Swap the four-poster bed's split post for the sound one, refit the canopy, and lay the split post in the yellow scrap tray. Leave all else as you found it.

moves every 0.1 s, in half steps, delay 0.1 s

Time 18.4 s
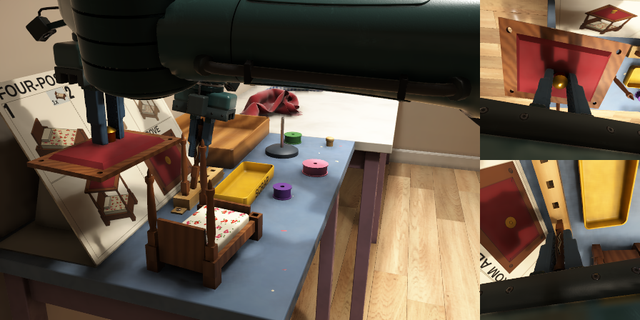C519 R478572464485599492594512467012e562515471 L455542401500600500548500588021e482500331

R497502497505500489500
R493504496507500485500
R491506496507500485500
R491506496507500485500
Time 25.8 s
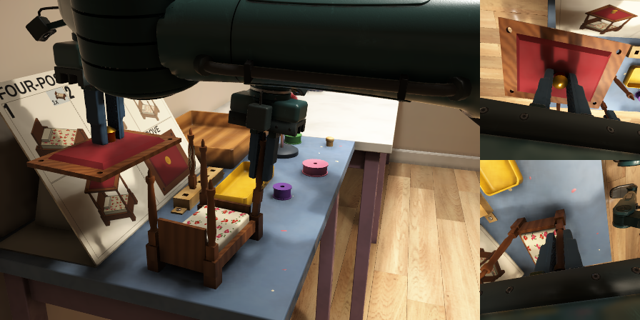C519 R507567424492600497590506457012e568515476 L455542400500600500548500588021e482500332

R489504495505500487500
R493502496504500491500
hold
R500500500500500502500
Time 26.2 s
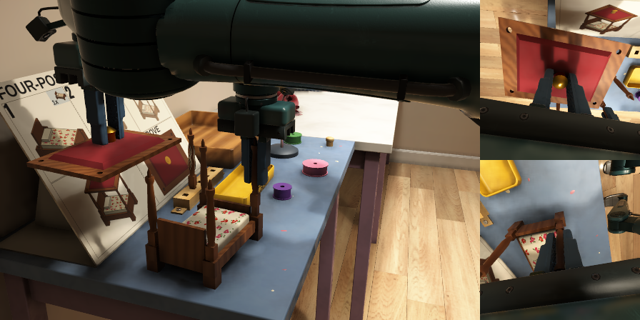C519 R505568423501600501590500457012e562514472 L455542401500600500548500588021e482500332

hold
hold
R498508500
R498516500
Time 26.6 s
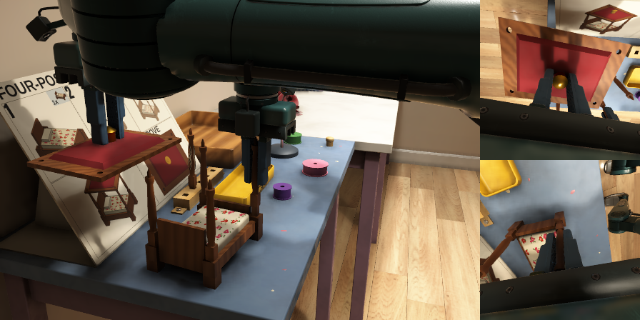C519 R505568423500600501590500457012e563514472 L455542401500600500548500588021e482500332

R500520500
R500518500
R500514500
R500510500
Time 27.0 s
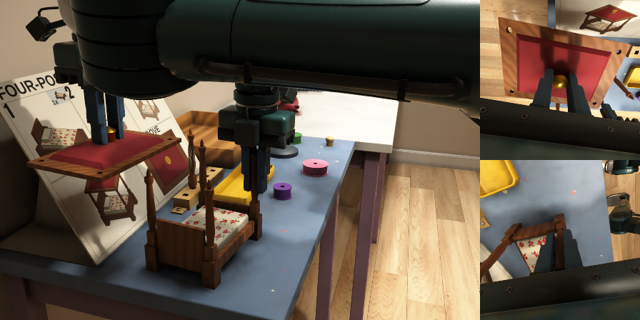C519 R505572423500600501590500457012e563516472 L455542401500600500548500588021e482500331

hold
hold
R500500500
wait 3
R500500500500500500518
hold
